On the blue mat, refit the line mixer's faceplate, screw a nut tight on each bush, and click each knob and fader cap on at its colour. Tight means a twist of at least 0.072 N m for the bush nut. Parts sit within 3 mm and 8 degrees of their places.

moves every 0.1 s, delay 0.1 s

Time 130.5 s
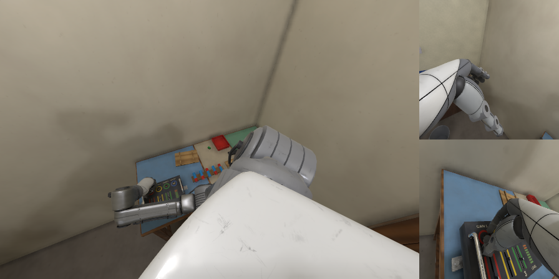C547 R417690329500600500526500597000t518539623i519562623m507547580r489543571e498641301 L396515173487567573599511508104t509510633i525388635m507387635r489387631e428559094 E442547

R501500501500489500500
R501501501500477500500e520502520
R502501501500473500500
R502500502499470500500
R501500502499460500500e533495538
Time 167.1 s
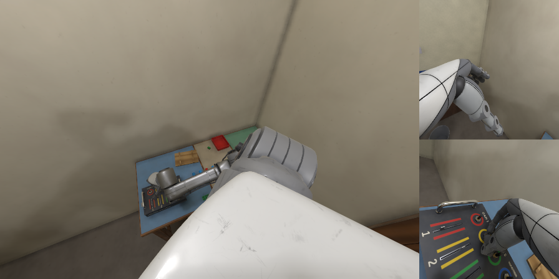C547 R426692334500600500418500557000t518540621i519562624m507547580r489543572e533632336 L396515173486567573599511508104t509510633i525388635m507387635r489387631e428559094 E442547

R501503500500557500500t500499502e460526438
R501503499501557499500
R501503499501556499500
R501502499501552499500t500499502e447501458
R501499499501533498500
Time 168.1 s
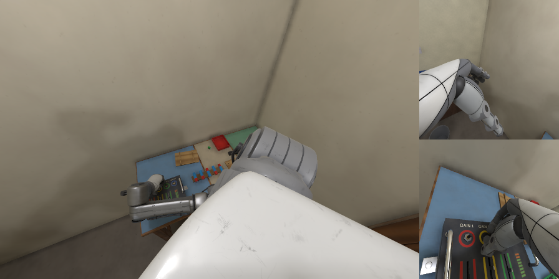C547 R427691334501600500504500600000t517538624i519562623m507547581r489543572e514644306 L397515173487567573599511508104t509510633i525388635m507387635r489387631e429558094 E443547

R501500501499444501500t500501499
R500499501499444500500e537470563
R500499500499444501500
R501499500498448501500
R502502501498467501500
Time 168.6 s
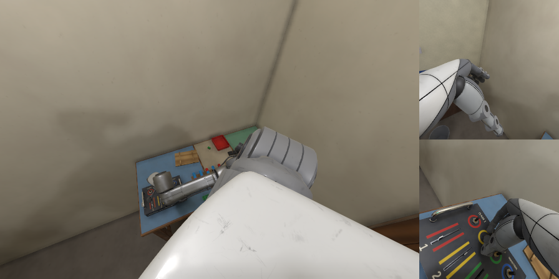C547 R426691333501600502416500554000t518539622i519562623m507547581r489543572e534632336 L396515173487567573599511508104t509510633i525388635m507387635r489387631e428559094 E442547

R501505501498492501500
R501504500499521501500e499519475
R501503500499544501500e492537448
R501503500500554500500
R501503500501556500500t500500502e468534433
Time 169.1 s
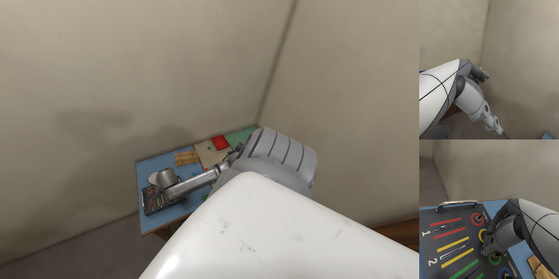C547 R426692334500600500418500557000t518539621i519562623m507547581r489543572e534632335 L396515173486567573599511508104t509510633i525388635m507387635r489387631e428559094 E442547

R501503499501557500500
R501503499500557499500e451515443
R502503500500557499500
R501502500501552499500
R501499499501532498500t500499502
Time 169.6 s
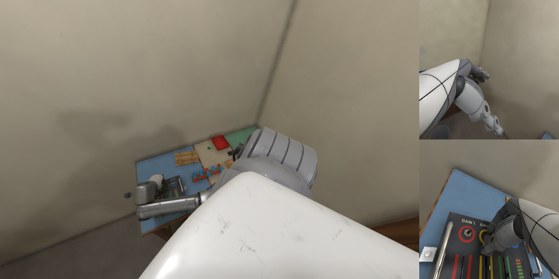C547 R426692334498600499508501600000t518539622i519562623m507547581r489543572e513644304 L396515173486567573599511508104t509510633i525388635m507387635r489387631e428559095 E442547

R501496500501508498500
R502496501501480499500t500499502e519502517
R502497501501457500500t500499500e542501535
R503499501500447501500t500500499
R502499501499444501500e550489552
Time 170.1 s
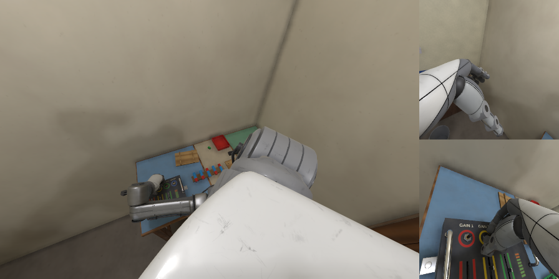C547 R427691333500600501504499600000t518538624i519562623m507547581r489543572e514644304 L397515173487567573599511508104t509510633i525388635m506387635r489387631e429558094 E443547

R501499501500444500500
R500499501500444500500e536472563
R500499500498444501500
R501499501498448501500e516457564
R502502501498468501500
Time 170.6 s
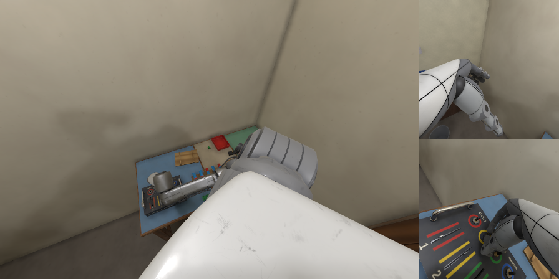C547 R426691333501600502415500553000t518539623i519562623m507547581r489543572e534632335 L396515173487567573599511508104t509510633i525388635m506387635r489387631e428559094 E442547

R501505501498492501500
R501504499499521501500
R501504499499544501500e493539444
R502504499500554500500i499501501e480540433
R502503500501557500500t500500501e468533433
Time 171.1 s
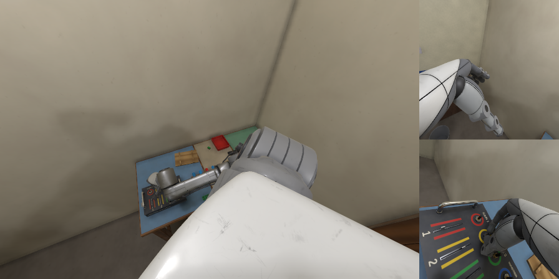C547 R426692333500600499418500557000t518539622i519562623m507547581r489543572e534633334 L396515173486567573599511508104t509510633i525388635m507387635r489387631e428559094 E442547

R501503500501557500500
R501503500500556499500e452512455
R501503500500556499500t500500502i500499500e447503465
R501502500501552499500
R502497499501533498500
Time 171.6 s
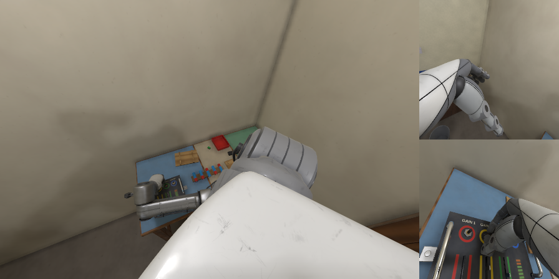C547 R426692334499600499508501600000t518539621i519563624m507547581r489543572e513644306 L396515173486567573599511508104t509510633i525388635m507387635r489387631e428559095 E442547

R502493500501513498500
R501494501t499498502
Rt500499500
R502498500t500500499
hold
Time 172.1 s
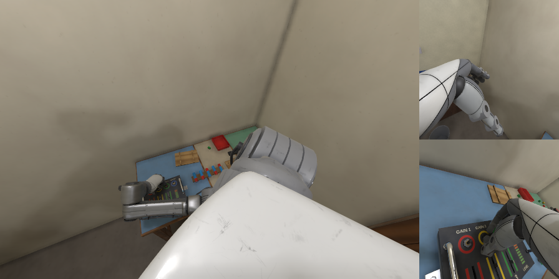C547 R427690333500600500537500593000t517538624i519563624m507547580r489543572e505643299 L397515173487567573599511508104t509510633i525388635m507387635r489387631e428558094 E442547

R501500500500496500500
R501501501500477500500e523501519
R501501501500456501500
R502501502500446501500e551495547
R502500501499445501500
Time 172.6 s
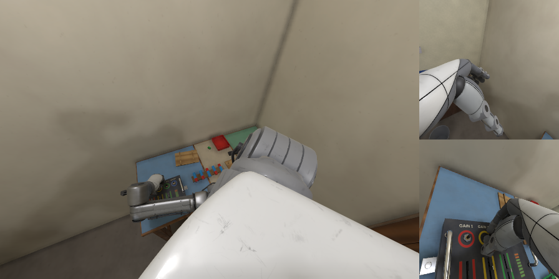C547 R427691334500600501504499600000t518539623i519563624m507547580r489543572e515644307 L396515173487567573599511508104t509510633i525388635m506387635r489387631e429559095 E443547

R502500501499445500500e543479558
R501500500499444500500
R500499500499444501500e526461565
R501499500498448501500
R502502501498468501500
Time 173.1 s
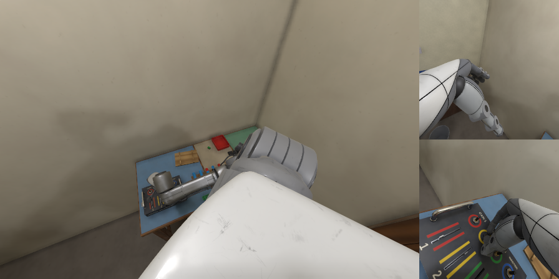C547 R426691333501600502416500554000t518538623i519563624m507547580r489543572e533631338 L396515173487567573599511508104t509510633i525388635m506387635r489387631e428559094 E442547

R501505501498492501500
R501504500499520501500
R501503500500543501500e493538447
R501503500500554500500t500501501
R501503500500557500500e470534434
